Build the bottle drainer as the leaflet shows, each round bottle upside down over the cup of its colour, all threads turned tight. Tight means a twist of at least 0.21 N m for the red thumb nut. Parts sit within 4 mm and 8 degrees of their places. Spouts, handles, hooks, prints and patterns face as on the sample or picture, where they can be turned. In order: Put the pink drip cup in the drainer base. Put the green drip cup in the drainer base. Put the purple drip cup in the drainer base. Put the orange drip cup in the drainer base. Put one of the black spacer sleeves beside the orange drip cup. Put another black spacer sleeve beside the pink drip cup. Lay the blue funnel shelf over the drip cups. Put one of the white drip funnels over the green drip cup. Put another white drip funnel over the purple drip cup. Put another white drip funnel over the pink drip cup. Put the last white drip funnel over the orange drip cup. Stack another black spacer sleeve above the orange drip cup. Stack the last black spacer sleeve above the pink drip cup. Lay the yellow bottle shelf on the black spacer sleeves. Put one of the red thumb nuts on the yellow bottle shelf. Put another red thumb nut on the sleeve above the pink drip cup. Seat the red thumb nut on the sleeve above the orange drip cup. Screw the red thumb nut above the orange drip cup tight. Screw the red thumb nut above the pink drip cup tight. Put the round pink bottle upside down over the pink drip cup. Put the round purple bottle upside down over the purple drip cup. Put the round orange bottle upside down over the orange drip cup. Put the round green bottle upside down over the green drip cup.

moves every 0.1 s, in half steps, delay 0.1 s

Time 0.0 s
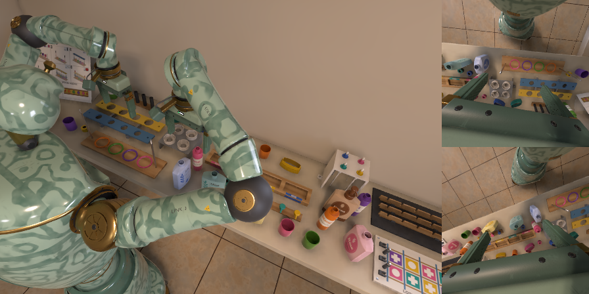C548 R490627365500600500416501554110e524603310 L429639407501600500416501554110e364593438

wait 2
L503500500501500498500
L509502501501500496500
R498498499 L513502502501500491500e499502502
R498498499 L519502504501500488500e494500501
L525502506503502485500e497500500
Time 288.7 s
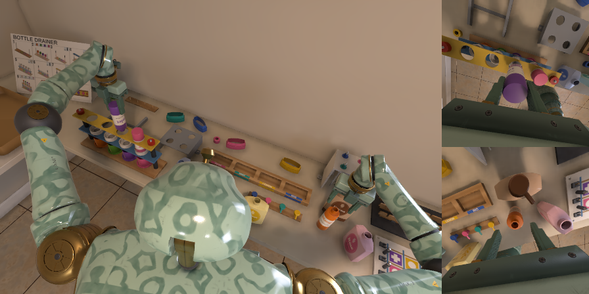C548 R620687356499600501585501447062e636638285 L417658427501600499594499465043e403609357

L501528498
L500518497
hold
hold
hold
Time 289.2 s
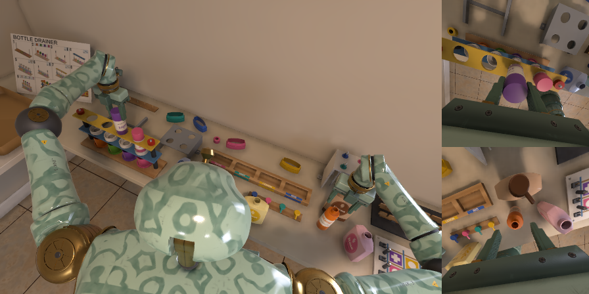C548 R619687356499600500585501447062e636638285 L417665427501600499594499465043e401612357

L500512500
L500528500
L498548499
L498558499
L501550498
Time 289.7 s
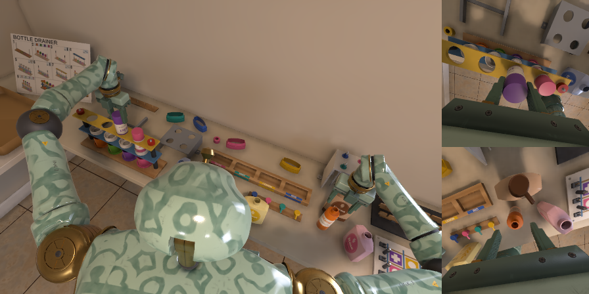C548 R620687356499600500585501447062e636638285 L417671427500600499594499465043e400615358

L501532498
L500514500
hold
hold
hold
L500504497
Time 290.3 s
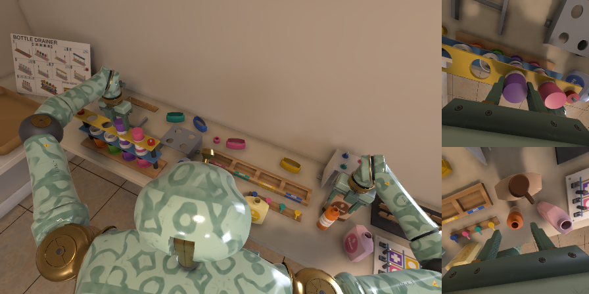C548 R620687356499600500585501447062e636638285 L417679427501600499594499465043e399619358

L500510497
L498512499
L500510500
hold
hold
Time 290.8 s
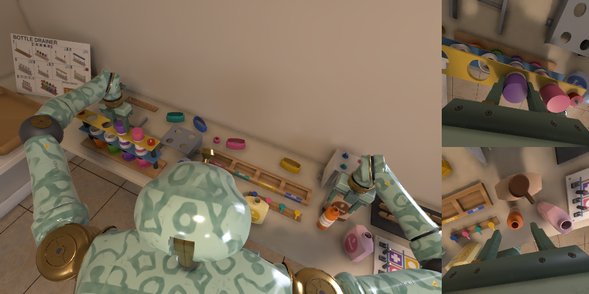C548 R619687356499600500585501447062e636638285 L417682427501600499594499465043e399620358

hold
L498500499500500500515
hold
hold
L501498498
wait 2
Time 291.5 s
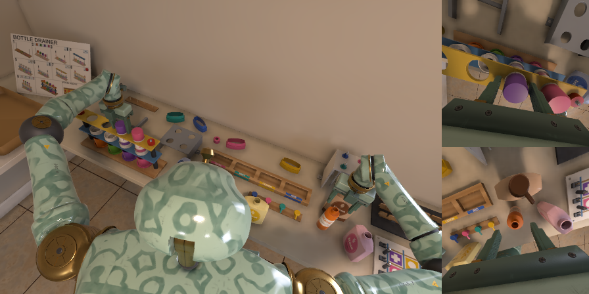C548 R620687356499600500585501447062e636638285 L417682427501600499594499465058e399620358

hold
R498508499
R498520499
R498536499500500497500
R500548500
R500552500
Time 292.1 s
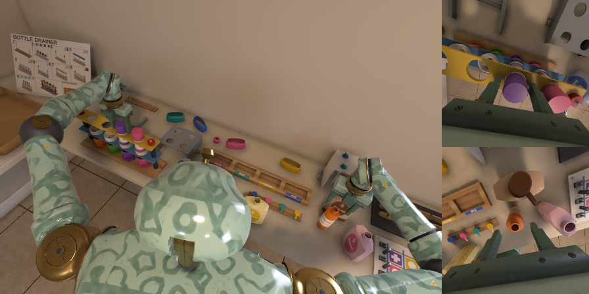C548 R619692356500600500585500447062e636639285 L417682427501600499594499465058e399620358

R498550499
R498540499
R500526500
R500512500
hold
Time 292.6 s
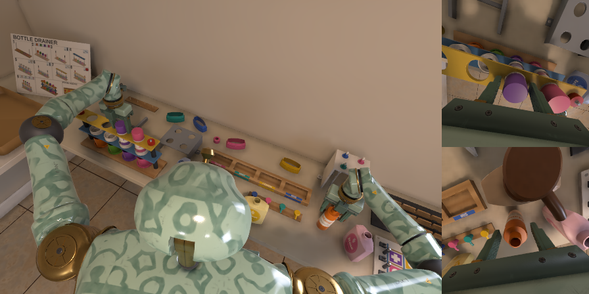C548 R619704357500600500585500447062e635642286 L417682427501600499594499465058e399620358

hold
R500498497500500500477
hold
hold
hold
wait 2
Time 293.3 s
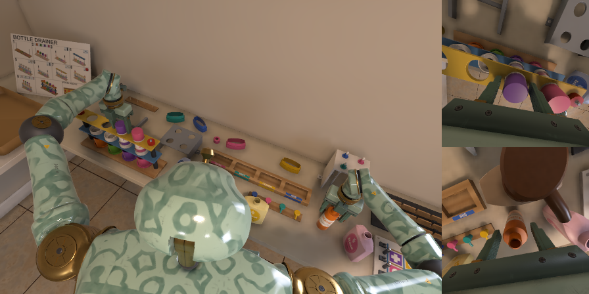C548 R619704356500600500585500447057e635642286 L417682427501600499594499465058e399620358

hold
hold
R500484500 L498488499
R500466500 L498472499
R500440500 L496452492
R501414498 L493436483
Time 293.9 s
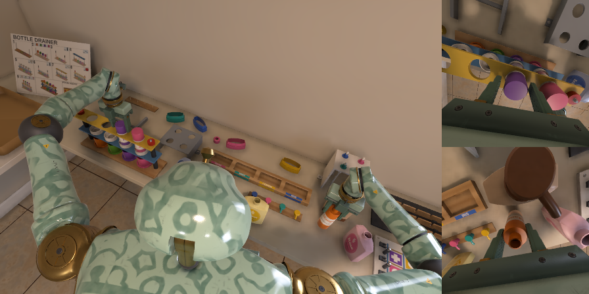C548 R619701357500600500585500447043e635641285 L417679427501600499594499465058e399619358

R500392497 L485424462
R500382497 L477426442
R498376499 L472442433
R498376499 L473464434
R500386500 L479480451
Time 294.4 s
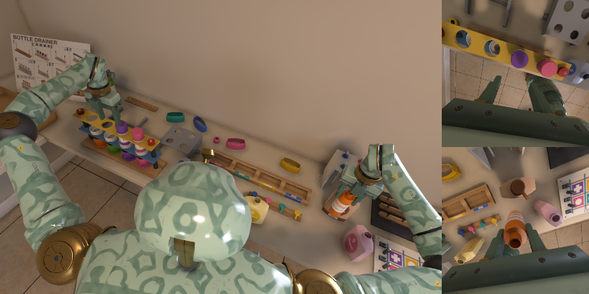C548 R619672356500600501585500447043e635634287 L413661416500600500594500465058e390610348

R500404500e491448516 L488490469e475510480
R499430502e491452509 L496496485
R500458500e494468501
R501480498
R501494498
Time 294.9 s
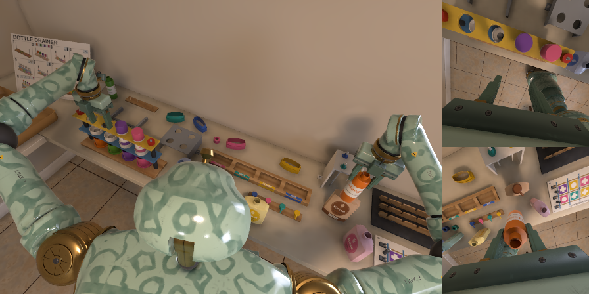C548 R619649356500600500585500447043e633623290 L410659408500600499594499465058e384611342

hold
hold
hold
hold
B501501500
B503505500
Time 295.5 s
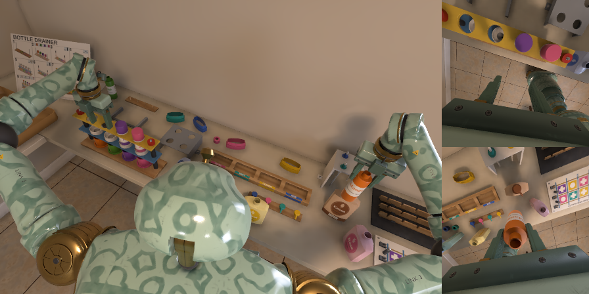C548 R619649356500600500585500447043e633622290 L410659408500600499594499465058e384611342

L498500499 B505511500
B508517500
B511523500
B514528500
B516533500
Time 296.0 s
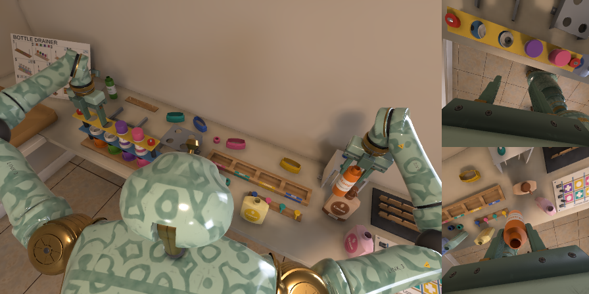C548 R612649361500600500585500447043e627622295 L402658414500600499594500465058e377611346

B518538500
B520542500
B522546500
B524550499
B526553499
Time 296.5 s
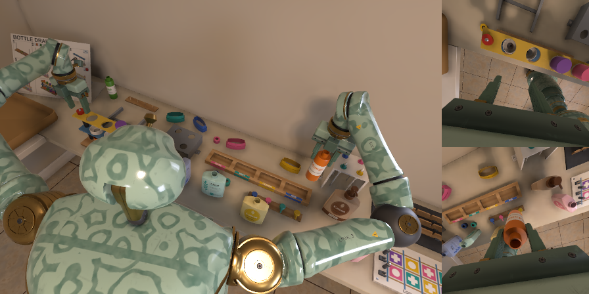C548 R591649376500600500585500447043e607622309 L381658428500600499594499465058e358611360

B527555500
B527556500
B527557500
B528558500
B528558500
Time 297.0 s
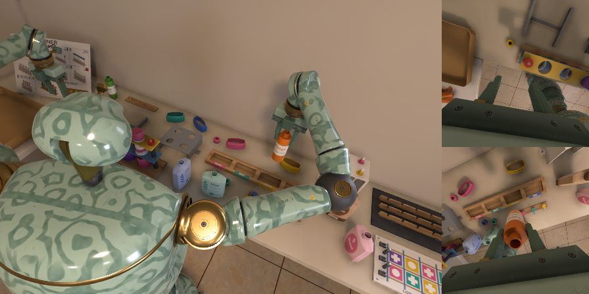C548 R563649396500600500585500447043e580622328 L354659448500600499594499465058e330611380

B528558500
B528557500
B527555500
B525552499
B524550499
